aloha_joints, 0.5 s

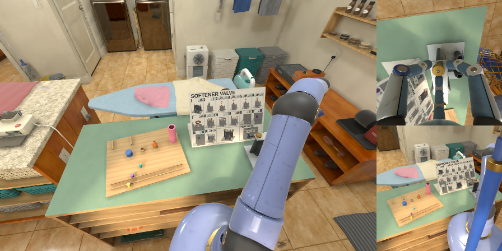R joints 32 47 -23 66 17 70 162, 475 -408 162, 0 -2 -100, -81 59 -1, 33, tips 0 -25 146, 21 12 146, -21 12 146. Torso joints 574. Base. Camera 20 140 750, 69 -9 -72, -13 -99 0
[0.553, 0.822, -0.407, 1.150, 0.302, 1.217, 2.827, 0.23, 0.000, -0.025, 0.146, 0.021, 0.012, 0.146, -0.021, 0.012, 0.146, 0.574, 0.000, 0.000, 0.000]

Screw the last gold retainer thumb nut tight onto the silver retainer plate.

[0.660, 0.804, -0.211, 1.137, 0.167, 1.212, 1.938, 0.24, 0.000, -0.025, 0.146, 0.021, 0.012, 0.146, -0.022, 0.012, 0.146, 0.574, 0.000, 0.000, 0.000]
